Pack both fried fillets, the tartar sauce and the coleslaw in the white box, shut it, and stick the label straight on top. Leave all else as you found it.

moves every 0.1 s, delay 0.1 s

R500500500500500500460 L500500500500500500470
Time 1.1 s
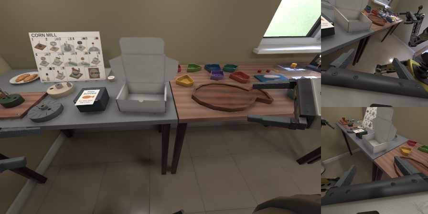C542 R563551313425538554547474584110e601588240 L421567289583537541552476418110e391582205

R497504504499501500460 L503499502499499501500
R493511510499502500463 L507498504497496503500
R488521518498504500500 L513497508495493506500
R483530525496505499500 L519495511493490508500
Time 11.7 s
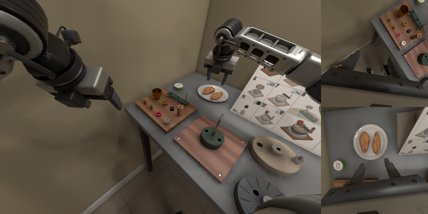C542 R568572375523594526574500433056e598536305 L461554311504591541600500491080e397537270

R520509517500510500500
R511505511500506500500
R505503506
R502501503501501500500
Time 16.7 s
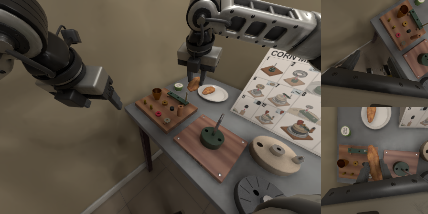C542 R531555344518594529585500448030e590517309 L461554311504591541600500491080e397537271

hold
hold
R500500500
B500500498
B500500492
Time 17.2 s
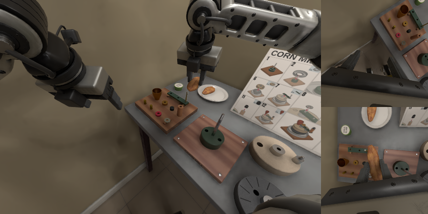C542 R532555344518594529585500448030e590517309 L461554311504591541600500491080e397537271

B500500483
B500500473
R501500500 L501500500 B500500463
B500500455
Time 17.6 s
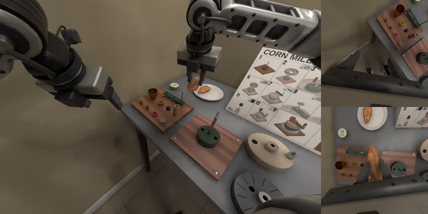C542 R532555344518594529585500448030e592517307 L461554311504591541600500491080e398537272

B500500448
R501500499 B500500441
B500500434
L501500500 B500500429
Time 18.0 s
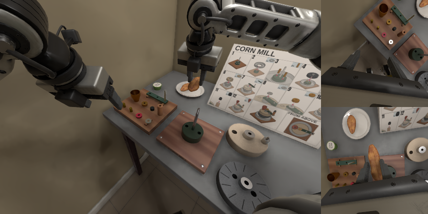C542 R532555343518594529585500448030e593517306 L461554311504591541600500491080e399537273

B500500425
B500500421
B500500419
B500500418
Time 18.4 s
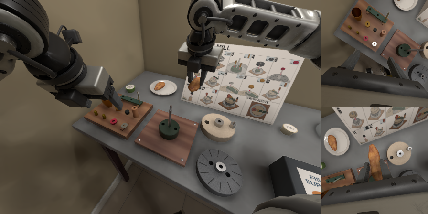C542 R532555343518594529585500448030e593517306 L461554311504591541600500491080e399537274

B500500418
B500500418
B500500421
B500500424
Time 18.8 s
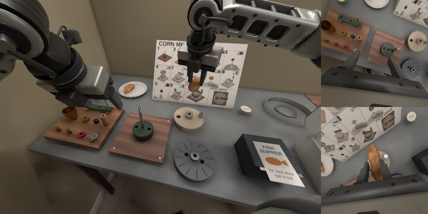C542 R532555343517594529585500448030e593517306 L461554311504591541600500491080e399537274

B500500429
B500500434
B500500440
B500500447
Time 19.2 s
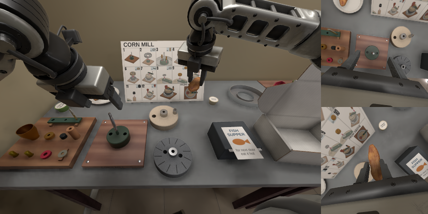C542 R532555343517594529585500448030e593517307 L461554311504591541600500491080e398537273

B500500454
B500500463
L499500500 B500500472
R499500501 B500500481
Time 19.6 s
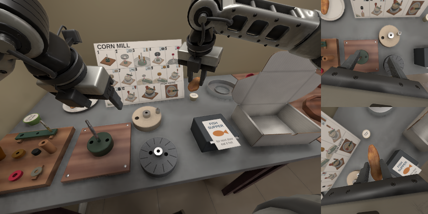C542 R532555343517594529585500448030e591517309 L461554311504591541600500491080e397537271

B500500490
R499500500 L499500500
hold
hold
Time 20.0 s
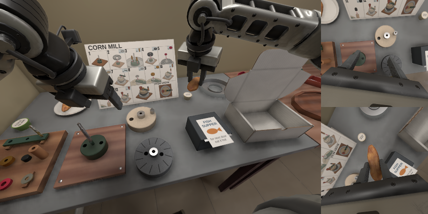C542 R532555344518594529585500448030e590517309 L461554311504591541600500491080e397537270

hold
R501500499 L499500500
R505498492500498500500e507495494 L491501503500499500500e492495493
R511495484500497500500e515492488 L481501506499497500500e484489486
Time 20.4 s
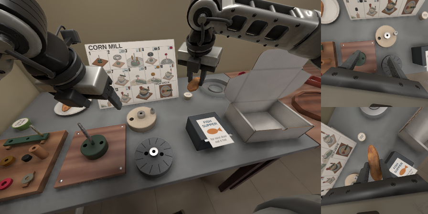C542 R533554341517594529586500449030e592516308 L458554312504591540600500492080e395536269

R519492473500495500500e524495482 L468502509499495500500e477484477
R525491465500493500500e530501477 L458503512499493500500e476490473
R529490462500492500500e533504472 L452503514499492500500
R532490462500492500500 L450504514498492500500
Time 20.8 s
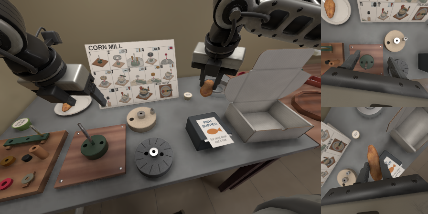C542 R544551327514594531591501458030e604515298 L440556317500592539600499502080e386532259

R536493466499491500500 L450504514498492499500
R542498472499490500500 L450505513499492500500
R547504483500489499500 L449507511499492500500
R549509494500490499500 L449508510498491500500
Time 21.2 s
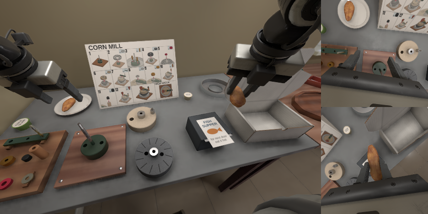C542 R560550317510594533596501471030e619524280 L421558322497593537599499512080e380534250

R548513506499491500500 L449509509498491500500
R547516514499491500500 L449511507499492500500
R547517516500491499500 L449512506499492500500
R546517517501492499500 L449512505499492500500
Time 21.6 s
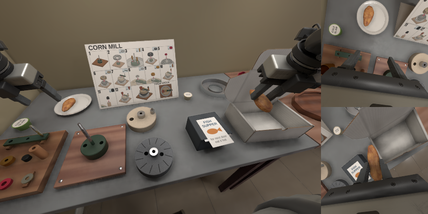C542 R583557322505594534599501485030e626535259 L396563325492594533596499526080e377536244

R546518518500492499500 L450513504498492500500
R546518518500492500500e501510479 L450514503498492500500
R545517517501491500500e500510483 L450514504499492501500
R545517517501491499500e500507488 L450513504499492501500
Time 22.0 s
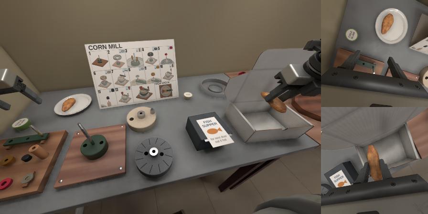C542 R602565330500594534600501497030e627539249 L375569327489595530593499537080e376537241

R545517517500492499500 L451513504499492500500
R542516517500492500500 L453513503498492500500
R535513514500494500500 L462510502499493500500
R526510510501495499500 L472506502499495500500
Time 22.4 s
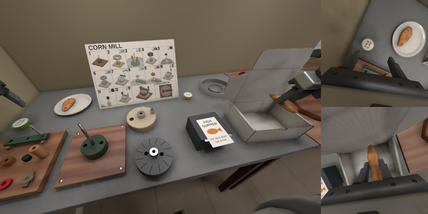C542 R618571336497594534600501507030e627539248 L358574328487596526589500546080e378537244

R515506506501497499500 L483504502
R507503504 L491502501500499501500
R503500502500499500500 L497501501
hold
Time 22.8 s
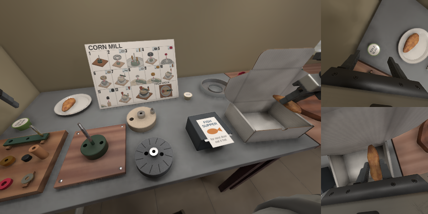C542 R622573338496594534600500510030e627538249 L353575328486596525587500548080e378537246

L500500500
R499500500
hold
hold
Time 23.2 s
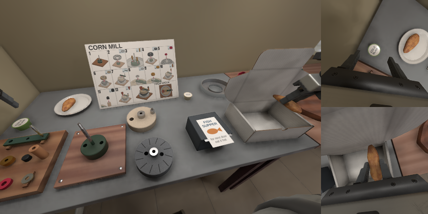C542 R622573338496594534599500510030e627538249 L353575328486596526587500548080e378537246

R501509499 L500509501
R503519499e500503495 L499520503
R503530499e500504495 L498532505
R501536500e500504495 L498538506e503510505
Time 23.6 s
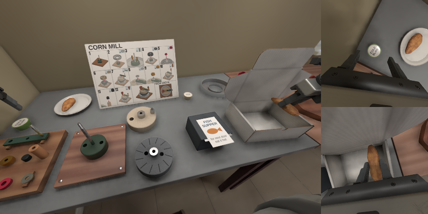C542 R623580337496594534599500510030e627539247 L352582329486596525587500548080e379540246

R500538499e499503496 L498535505e503509503
R500535500 L498527504
R500529499 L498522503
R500520500 L498518502
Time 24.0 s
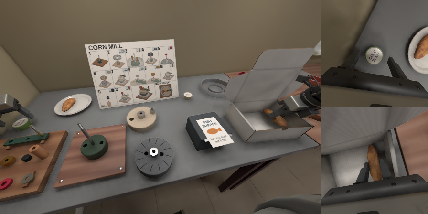C542 R623595337496594534599500510030e627540246 L352595331486596525587500548080e380544248

R500512500 L499513501
R500507500 L500508501
R500503500 L500504501
hold
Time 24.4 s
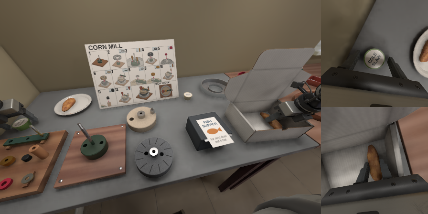C542 R623599337496594534599500510030e627540247 L351599332486596526587500548080e381545249

hold
hold
R500500500500500500514 L500500500500500500473
hold
hold
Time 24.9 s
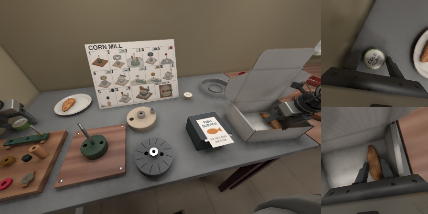C542 R623599337496594534599500510044e627540247 L351599332486596526587500548055e381546249

hold
R500495500 L500494500
R500485500 L500484500500500500497
R501471500e500501499 L501472500
